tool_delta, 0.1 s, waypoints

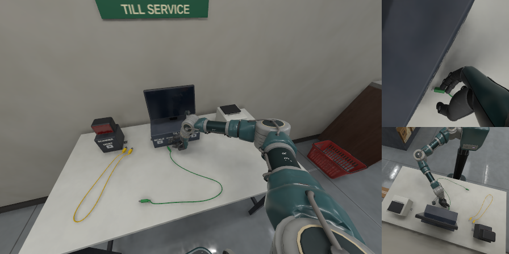R -111 582 490, -85 53 3, 52 83 17, 26, tips 15 26 124, 24 67 125, 6 68 126, -10 40 66, -21 39 59. Base. Camera 647, 0 68 74, 100 0 0

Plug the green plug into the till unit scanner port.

R497497500489498495499t500500500m500500500r500501500l500500499 B500500500
